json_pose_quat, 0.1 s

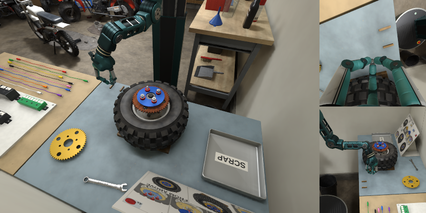R 492 -197 115, -1 1 -100, -57 82 1, 8, tips 0 -13 152, 11 6 152, -11 6 152. Base. Camera 1006 174 615, -63 -13 -77, -22 98 1
{"arm": {"position": [0.492, -0.197, 0.115], "rotation": [0.003, 0.298, -0.955, -0.004], "gripper": 0.008, "thumb": [0.000, -0.013, 0.152], "index": [0.011, 0.006, 0.152], "middle": [-0.011, 0.006, 0.152]}, "base": [0.000, 0.000, 0.000]}

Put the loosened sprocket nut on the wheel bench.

{"arm": {"position": [0.493, -0.196, 0.067], "rotation": [-0.001, 0.298, -0.954, -0.001], "gripper": 0.000, "thumb": [0.000, -0.006, 0.148], "index": [0.002, -0.001, 0.147], "middle": [-0.003, -0.001, 0.147]}}
